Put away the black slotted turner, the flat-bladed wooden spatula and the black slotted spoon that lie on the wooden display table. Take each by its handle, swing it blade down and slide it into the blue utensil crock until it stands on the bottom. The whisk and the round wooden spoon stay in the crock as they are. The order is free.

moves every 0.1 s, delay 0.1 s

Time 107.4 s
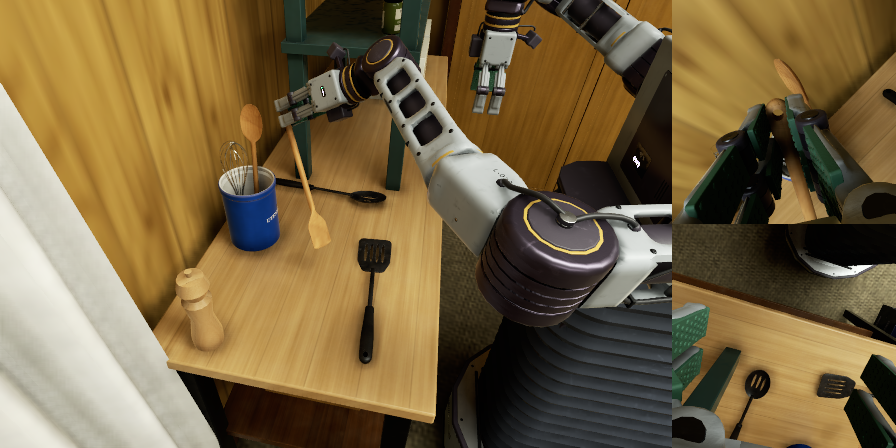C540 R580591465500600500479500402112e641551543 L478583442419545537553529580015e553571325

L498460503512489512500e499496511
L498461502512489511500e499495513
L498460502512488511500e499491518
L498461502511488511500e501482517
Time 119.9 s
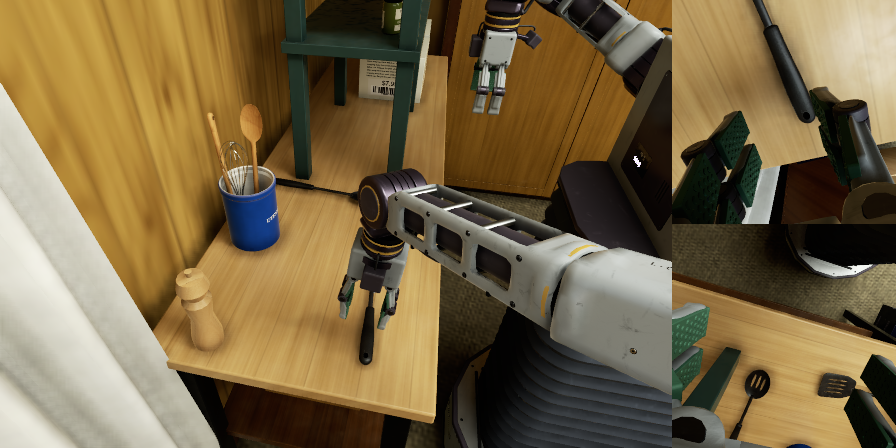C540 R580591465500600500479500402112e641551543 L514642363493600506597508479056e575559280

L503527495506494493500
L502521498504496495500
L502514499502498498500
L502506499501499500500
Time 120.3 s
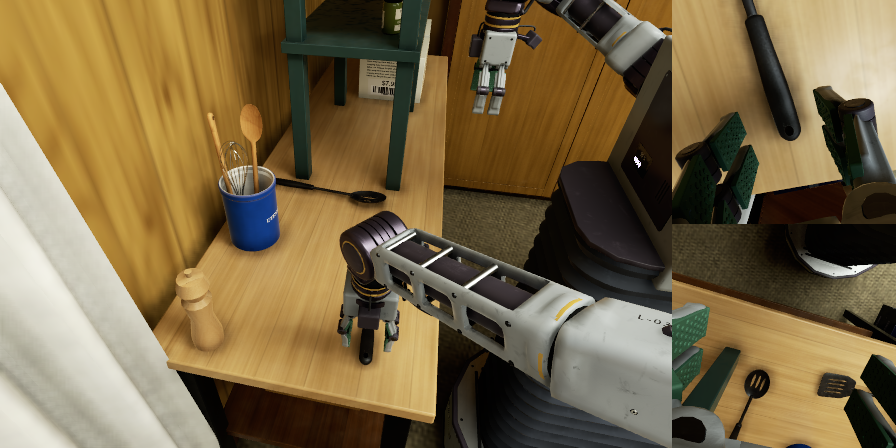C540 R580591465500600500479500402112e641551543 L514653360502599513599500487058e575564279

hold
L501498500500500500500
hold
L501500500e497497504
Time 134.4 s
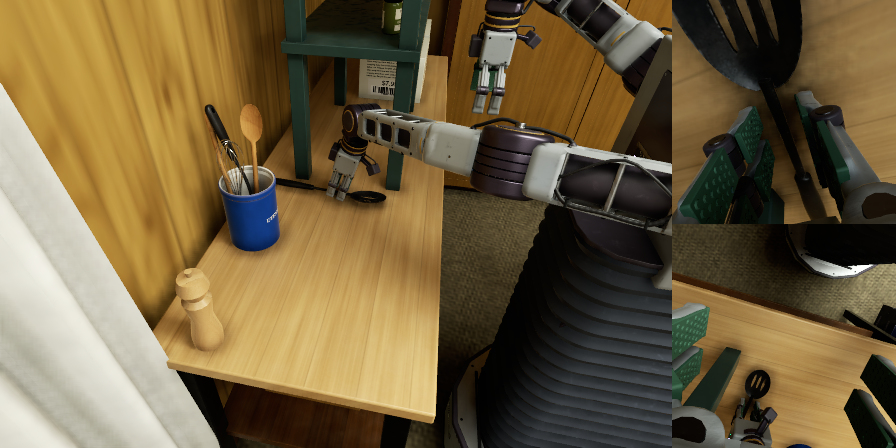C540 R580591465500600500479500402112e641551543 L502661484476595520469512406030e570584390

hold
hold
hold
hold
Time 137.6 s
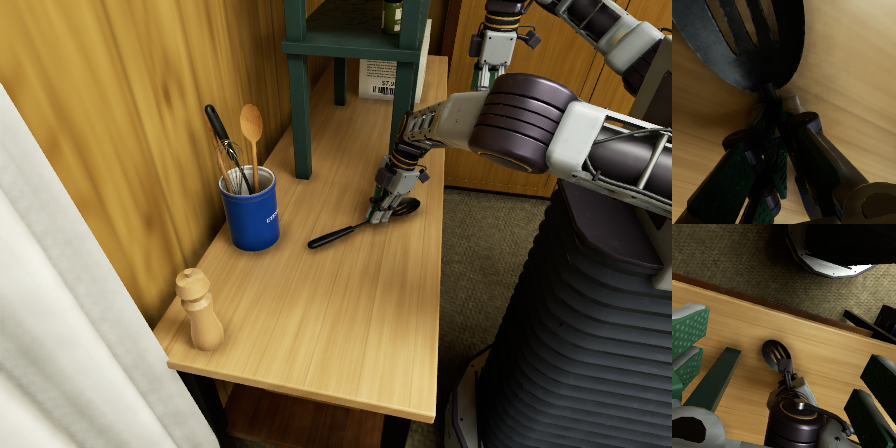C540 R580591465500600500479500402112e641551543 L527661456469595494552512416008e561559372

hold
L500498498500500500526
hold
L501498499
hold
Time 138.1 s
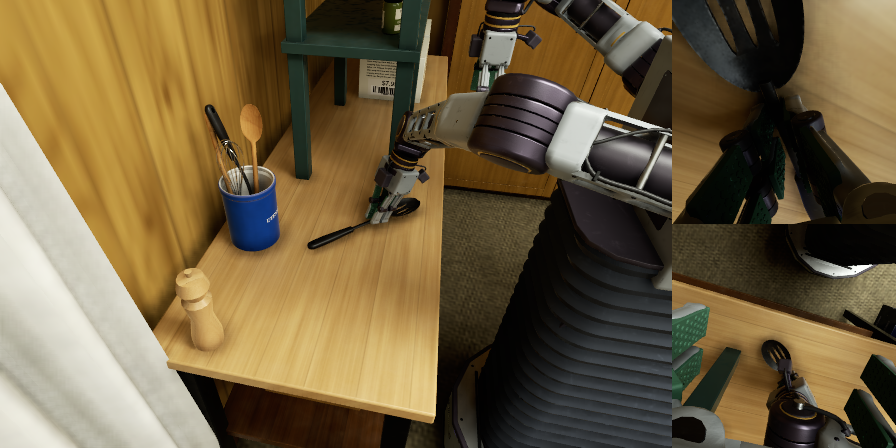C540 R580591465500600500479500402112e641551543 L527661456469595494552512416026e561559372

hold
hold
L500497498
L499492497
L494485495501500498504
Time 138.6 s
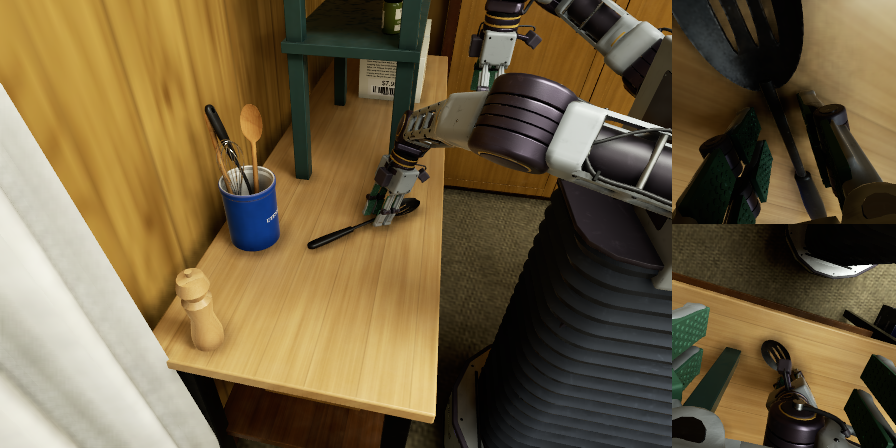C540 R580591465500600500479500402112e641551543 L527660456469595494552512416034e561559371

L487479491502500495500
L478478485503500492512
L471481481504501489500
L465485478504501487508
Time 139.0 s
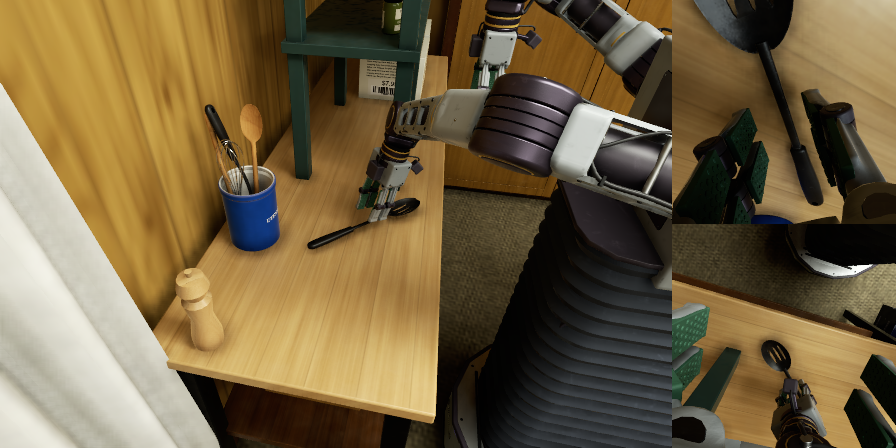C540 R580591465500600500479500402112e641551543 L520652452477597497553510416047e557558362

L463489477504501486500
L463493477505501485504
L466497478505501486500
L468500479504501488500
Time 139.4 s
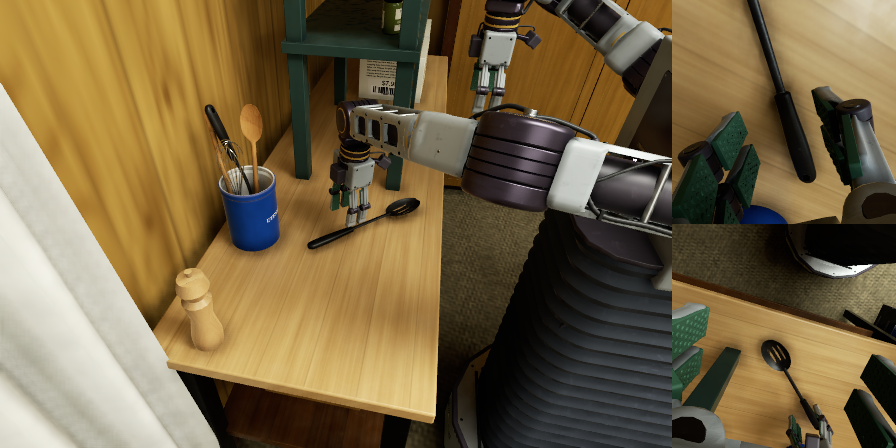C540 R580591465500600500479500402112e641551543 L504649443499600504553504415057e554567356

L473504482503500491500
L477507485503500493500
L482508488502500494500
L489507492501500497500
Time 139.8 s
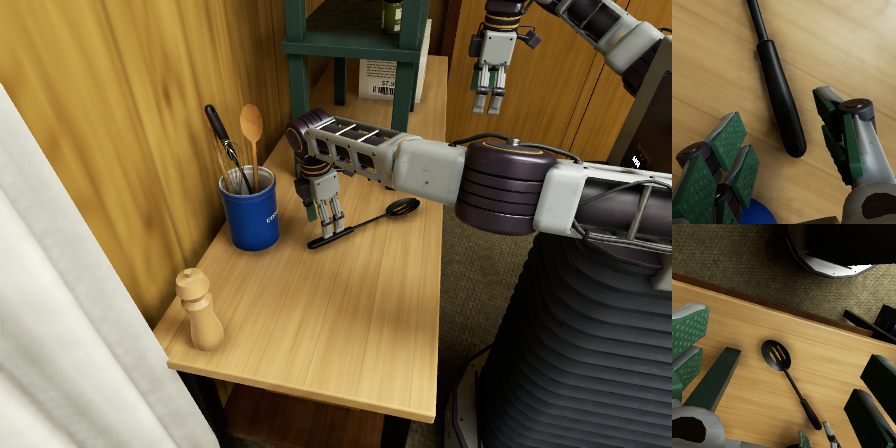C540 R580591465500600500479500402112e641551543 L492651435513599509553501415058e555576361

L495505495
L499501497500500500500
hold
hold
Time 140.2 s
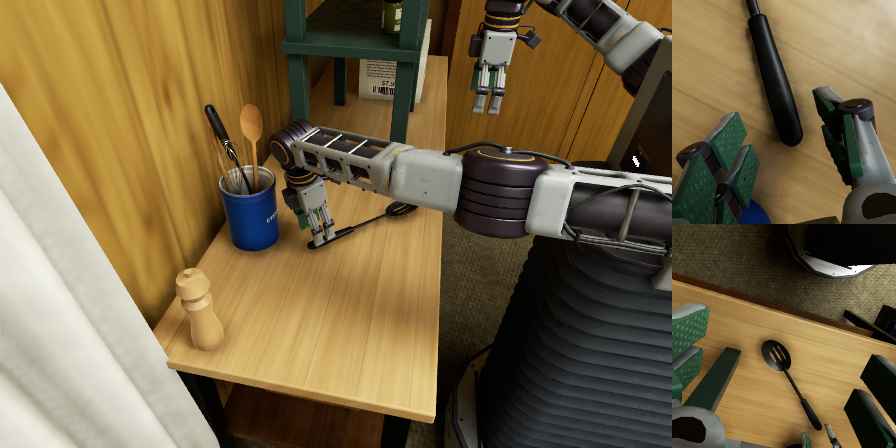C540 R580591465500600500479500402112e641551543 L489654434515598509553500415058e556579363

hold
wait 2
L502498497
hold
hold
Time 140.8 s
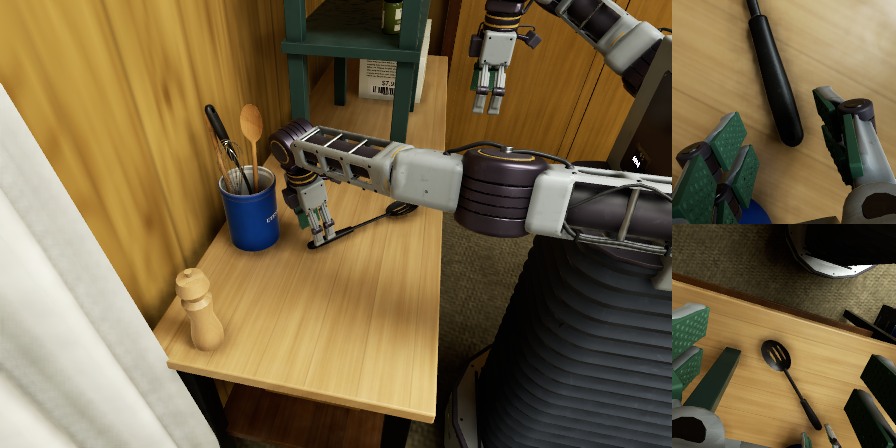C540 R580591465500600500479500402112e641551543 L489654434515598509553500415058e556578363

hold
L503505498
L503512497500500500493
L502517497
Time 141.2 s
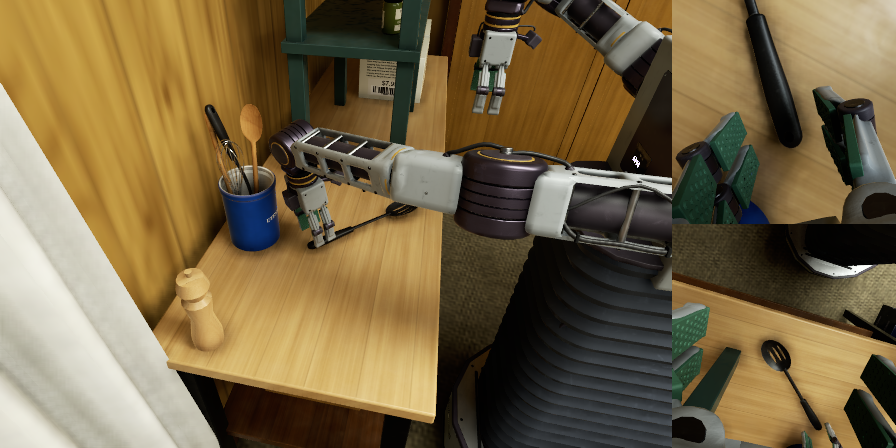C540 R580591465500600500479500402112e641551543 L489656434515598509553500415057e556580363

L501517498501500500488
L502515498
L502510498
L502504498
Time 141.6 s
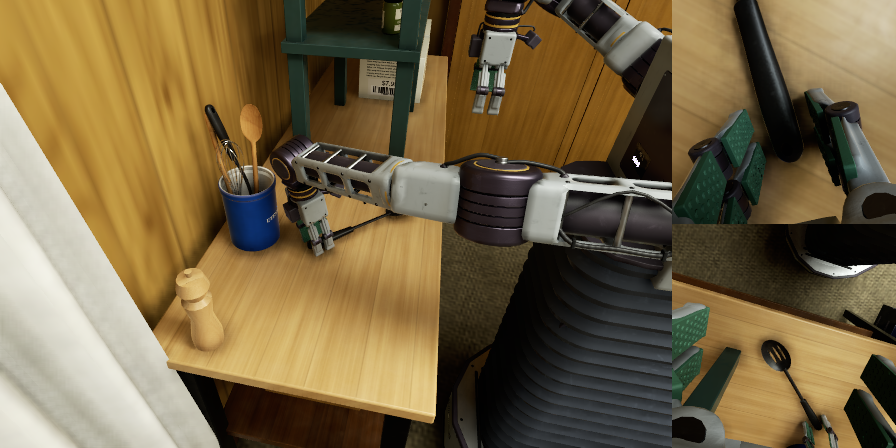C540 R580591465500600500479500402112e641551543 L489662434515598510553500415046e557583364

L502503497500500500490
L502503498500500500490
L502504498500500500490
L503504498500500500490
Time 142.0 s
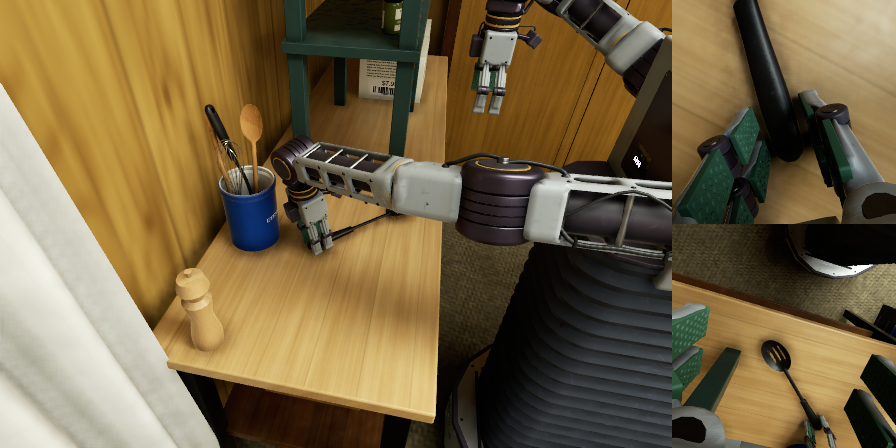C540 R580591465500600500479500402112e641551543 L489662433514599509553500415030e557583365

L503504498500500499490
L503504498500500499490
L503504498500500499490
L503504498500500499490
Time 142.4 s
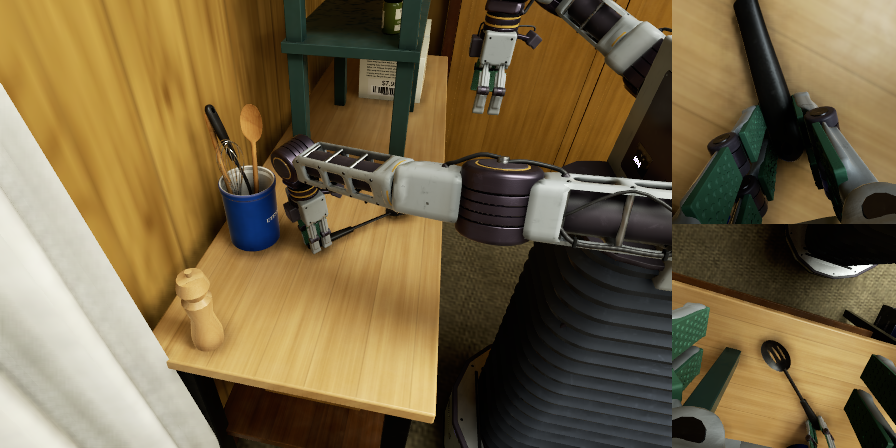C540 R580591465500600500479500402112e641551543 L489662433514599509553500415025e557583365

L503503498500500500490
L503497498
L503488498500501501500
L502473497499502505500
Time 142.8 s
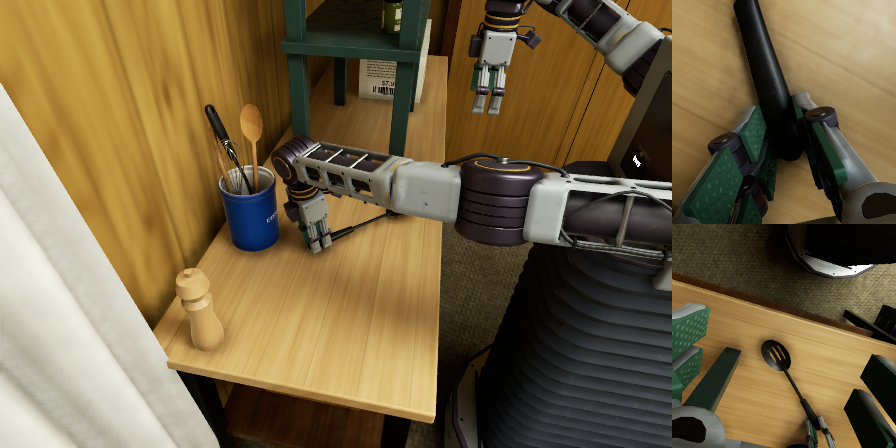C540 R580592465500600500479500402112e641551543 L489661434514599509553500415024e556582363

Re498501500 L501460497499504510500e494467482
L501456498498506513500
L500456499498506515500
L499457500498506516500
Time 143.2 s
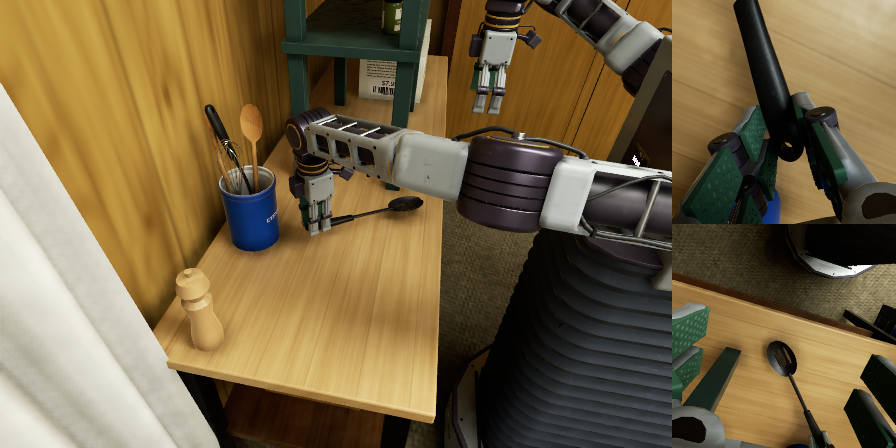C540 R580591465500600500479500402112e641552543 L489644433495600505546507411024e554565353

L497457500498507517500
L497455500497507517500
L498456500497507517500
L499455501497507517500
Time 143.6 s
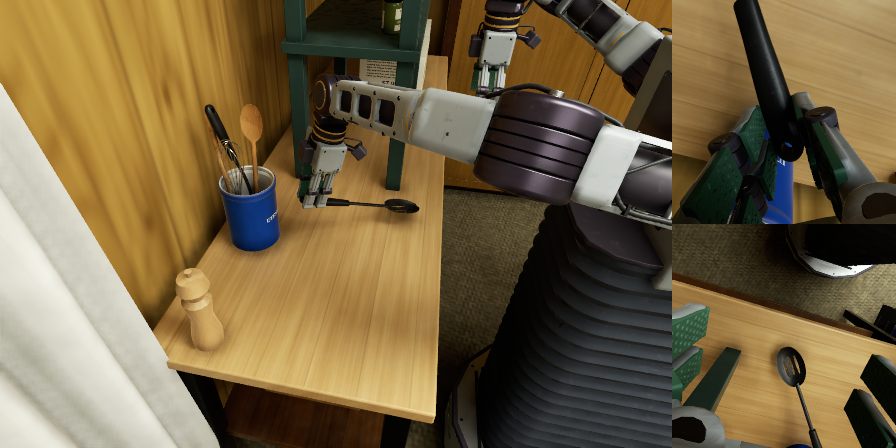C540 R580591465500600500479500402112e641552543 L487626434470595503533514407024e556550347

L498456500497507517500
L497456500497507517500e512470495
L498456500498507517500
L499455501498507518500
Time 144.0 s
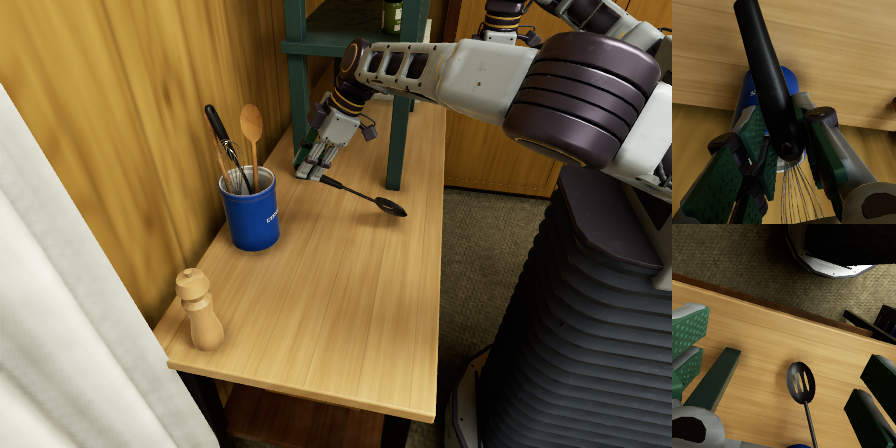C540 R580591465500600500479500402112e641552543 L486608435447584504519517403024e561537344

L498457500497506517500
L498455501497506518500
L498456501497507518500
L498455501497507518500
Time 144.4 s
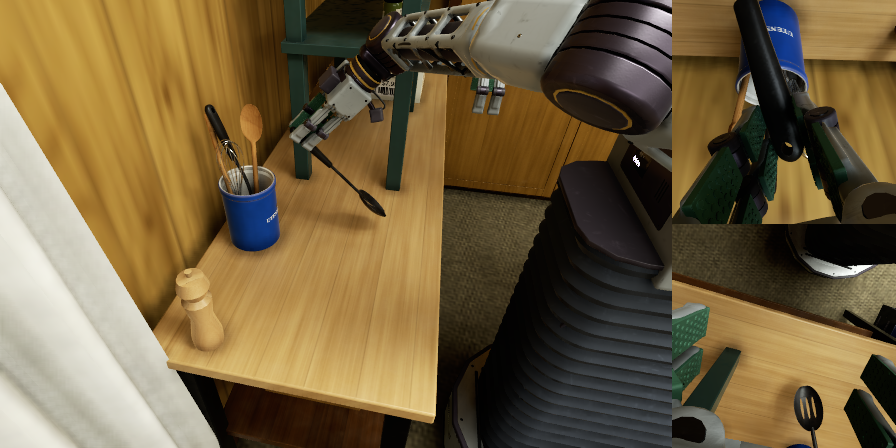C540 R580591465500600500479500402112e641552543 L485589436426567506505515401024e567527342

L498455500498507517500
L498455500498507517500e513482497
L498455501497507518500
L499455502497507518500
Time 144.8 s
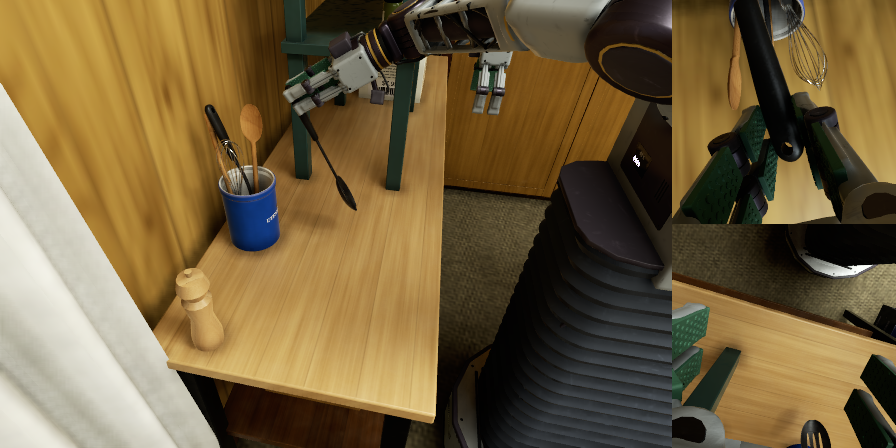C540 R580591465500600500479500402112e641551543 L484571437412546512492510401024e573518339

L499456501498507518500
L498455500498507518500
L497457501497507518500
L493463503497506517500
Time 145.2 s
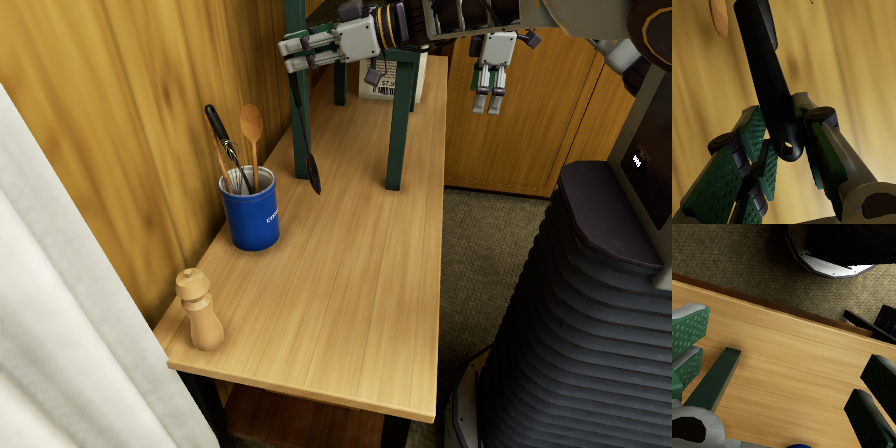C540 R580591465500600500479500402112e641551543 L483553438405523520480502402024e577514337

L488470504498506515500
L487482503499504511500
L489491502499503507500
L494495500
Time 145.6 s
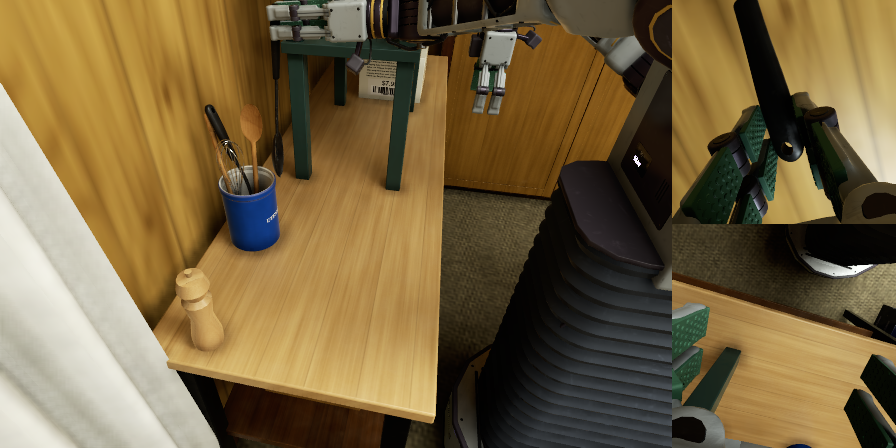C540 R580591465500600500479500402112e641552543 L477544440404507526474496404024e576514337

hold
hold
hold
L495499501
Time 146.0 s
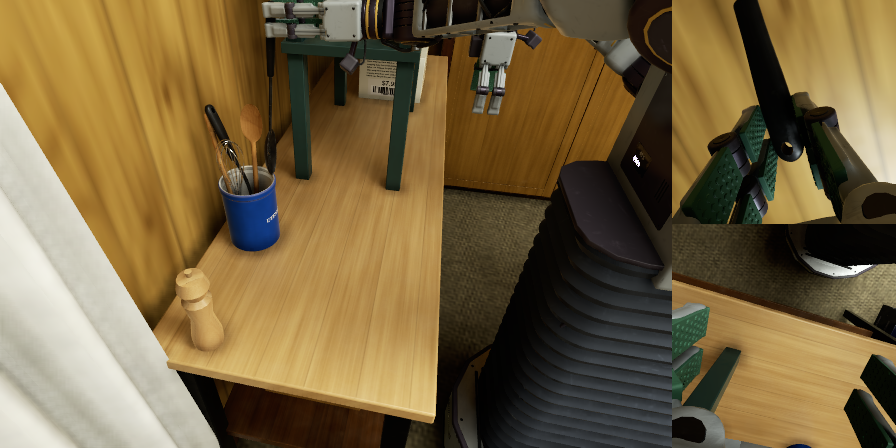C540 R580591465500600500479500402112e641551543 L477544440404507526473495404024e576514337

L488501504500500501500e494506512
L484510505e491510514
L486519504e488515513
L493530501e487517509
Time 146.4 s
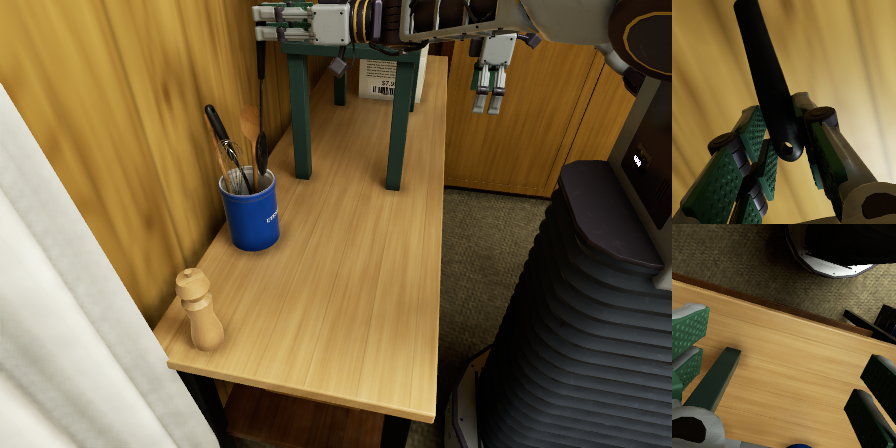C540 R580591465500600500479500402112e641551543 L471549442404506526473495404024e573518342

L500537498e487517506
L504541496e487517505
L504542496e487518506
L504542497e487519507
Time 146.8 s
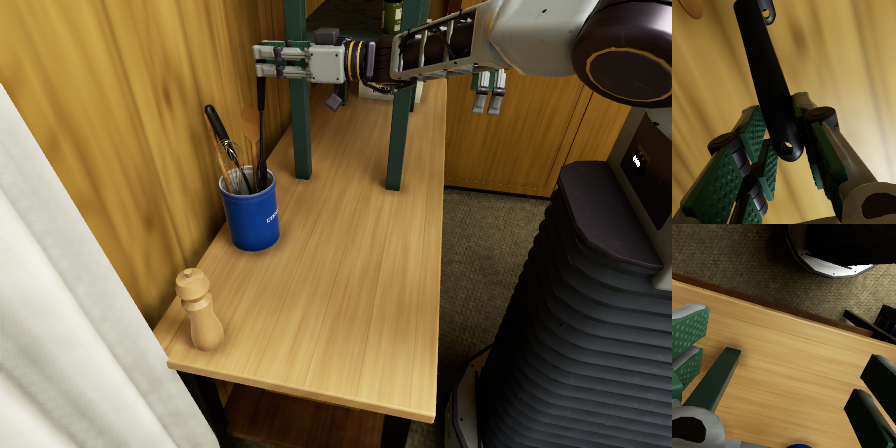C540 R580591465500600500479500402112e641551543 L471566442404506526473495404024e569524343

L503541498500500500500e488520508
L503537498e489519508
L502533498e490518508
L502525498
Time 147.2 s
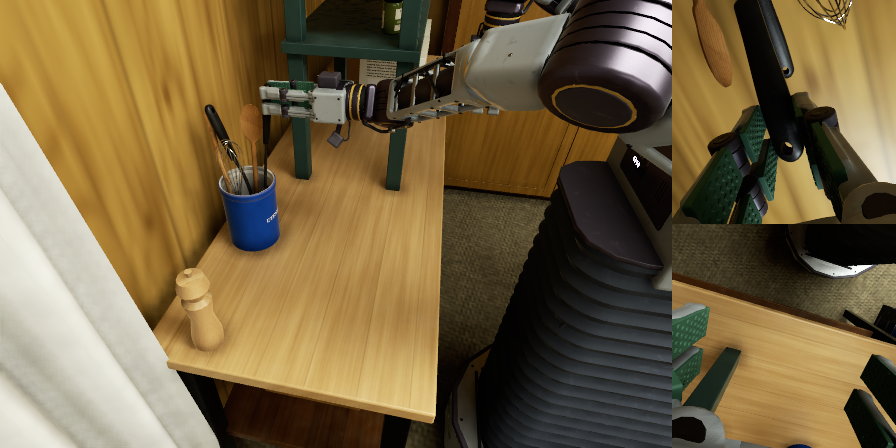C540 R580591465500600500479500402112e641551543 L471583442404506526473495404024e564531345

L502519498
L501511498
L501507498
hold
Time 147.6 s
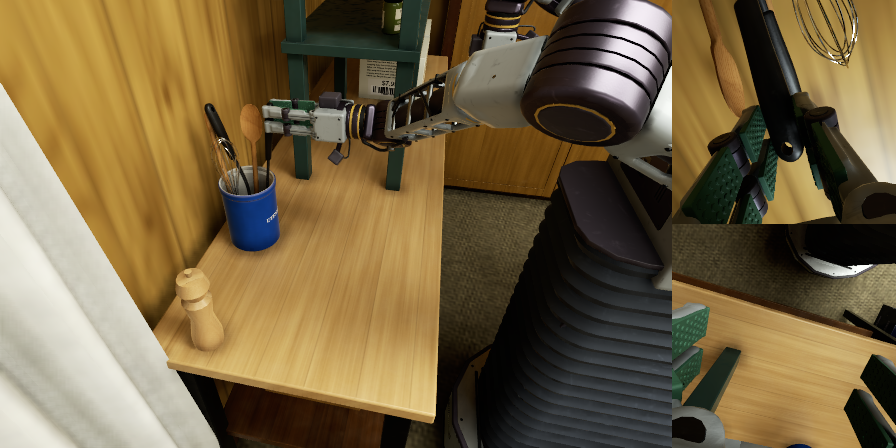C540 R580591465500600500479500402112e641551543 L471589442404506526473495404024e563535347

hold
hold
L501502498
L501504498500500500531
hold
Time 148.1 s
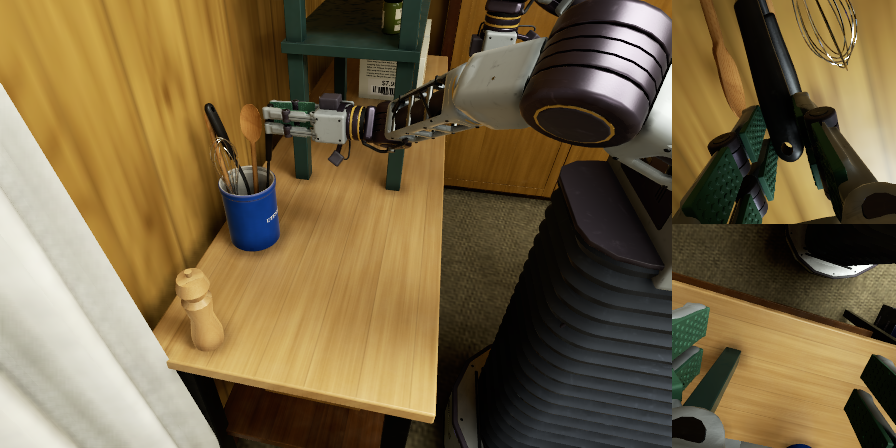C540 R580591465500600500479500402112e641551543 L472590442404505527473495404027e562535347

hold
L500498499
hold
hold
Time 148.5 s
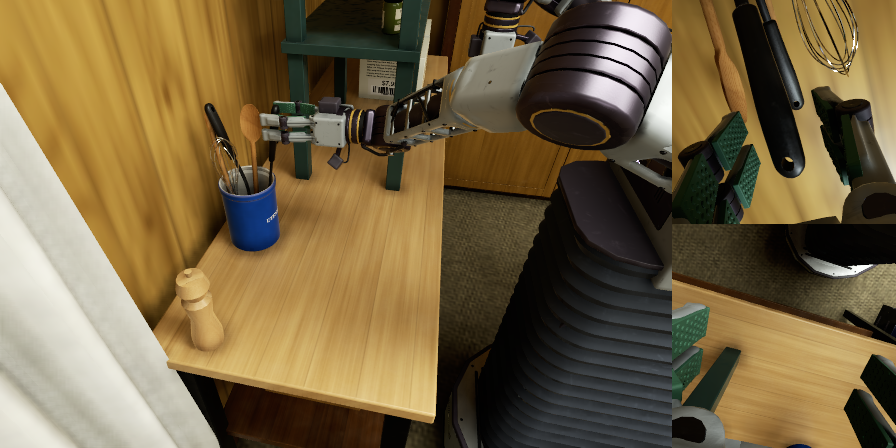C540 R580591465500600500479500402112e641552543 L471591442404505526473495404056e562536347

L503497498
L507494497
L514491495
L526486491
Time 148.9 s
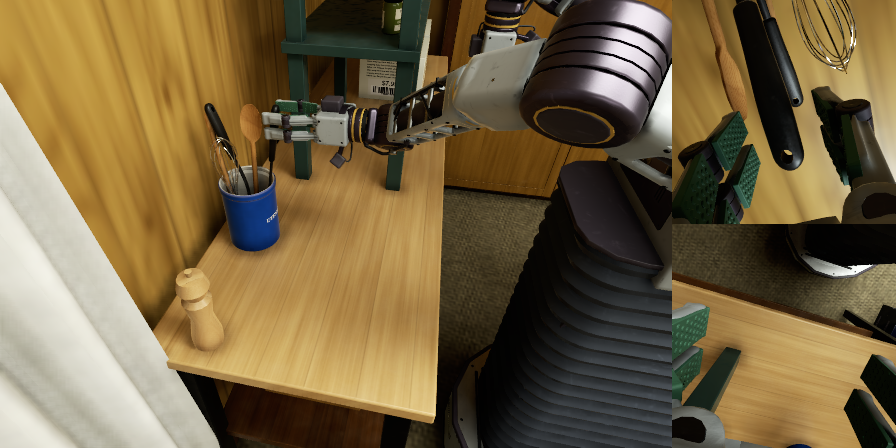C540 R580591465500600500479500402112e641551543 L474590441404505527473495404056e563534345

L537481488500500500503
L544478486
L548478486500500500520e515476486
L545477486
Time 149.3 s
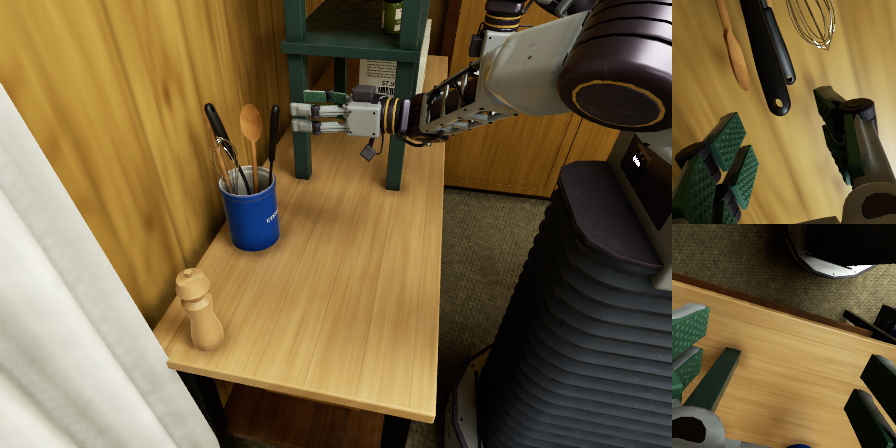C540 R580591465500600500479500402112e641551543 L492582436404506527473495404067e568524338

L540476488500499500518
L529481491
L518486494
L509492496
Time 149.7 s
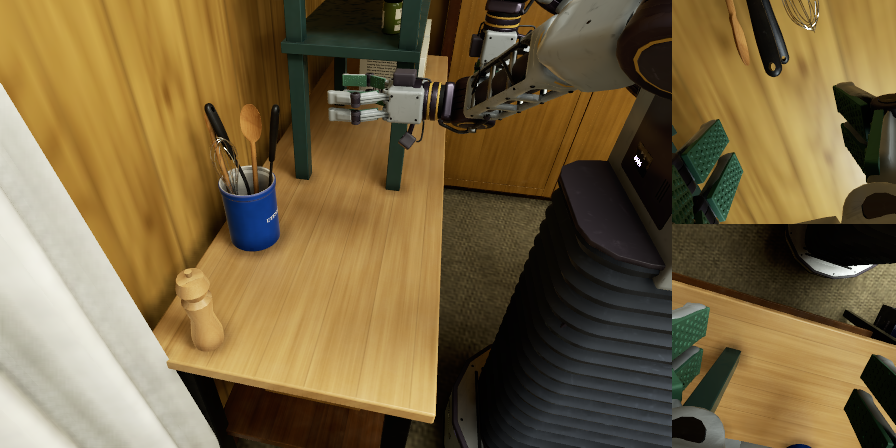C540 R580591465500600500479500402112e641551543 L505574432404506527473495404085e574517333

hold
hold
hold
hold
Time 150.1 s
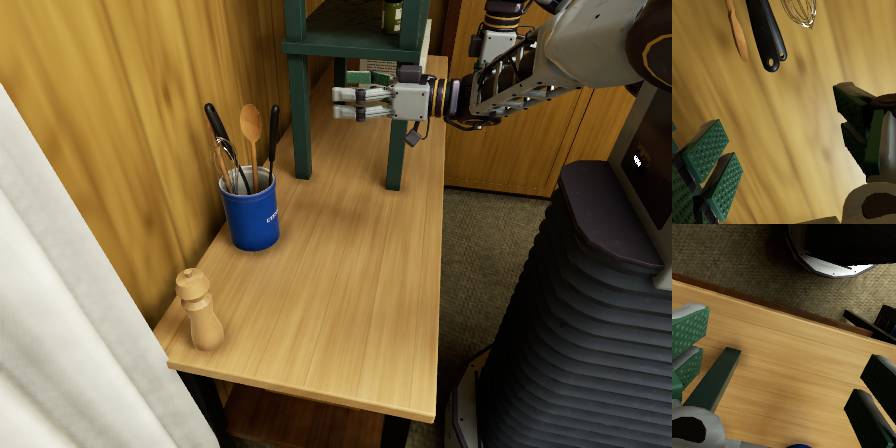C540 R580591465500600500479500402112e641551543 L505573432404506526473495404085e574517333

hold
hold
hold
hold
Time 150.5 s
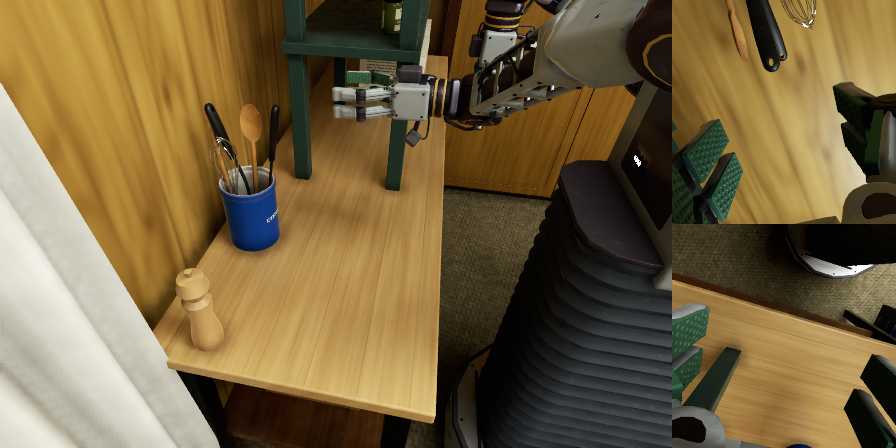C540 R580591465500600500479500402112e641551543 L505573432404506526473495404085e574517333

hold
hold
hold
hold
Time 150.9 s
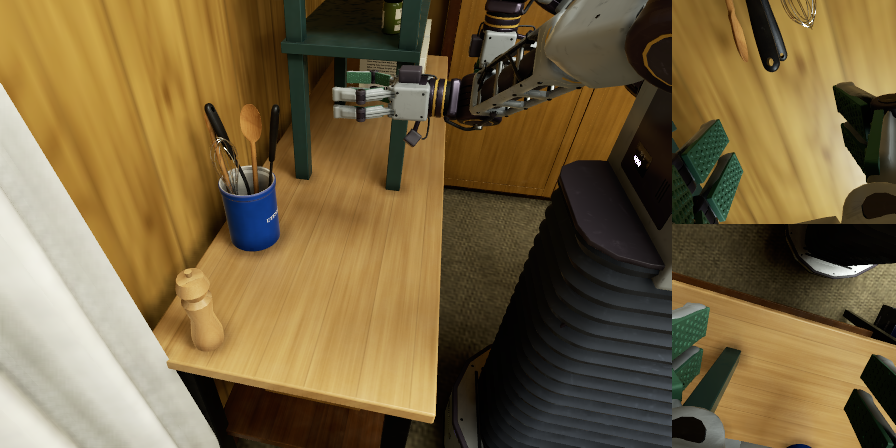C540 R580591465500600500479500402112e641551543 L505573432404506526473495404085e574517333

done
